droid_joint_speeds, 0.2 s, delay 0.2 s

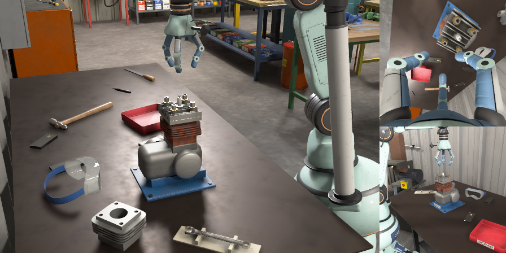R joints -23 1 78 -4 91 -18, 392 149 352, 0 0 -100, 76 65 0, 58, tips 0 -39 147, 32 18 146, -32 18 146. Torso joints 207. Base. Camera -63 1305 711, 32 -85 -41, -94 -35 0

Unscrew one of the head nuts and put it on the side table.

[-0.27, 0.07, -0.08, -0.06, 0.03, 0.96, 0.55, 0.000, 0.000, 0.000, 0.000, 0.000, 0.000, 0.000, 0.000, 0.000, 0.000, 0.000, 0.000, 0.00]
